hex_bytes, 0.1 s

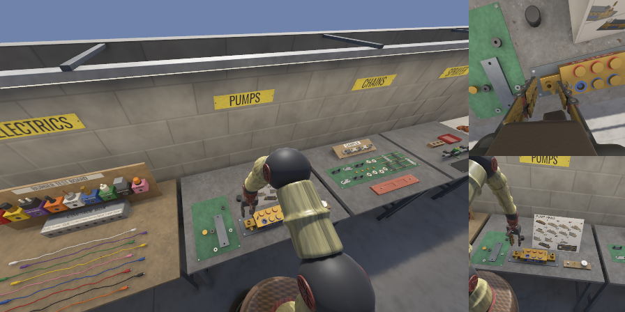R 86 927 460, 1 100 0, 99 -1 10, 44. Base. Camera 1058, 0 69 72, 100 0 0

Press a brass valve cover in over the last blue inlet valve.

7ED6E2810802801757AA9800800800
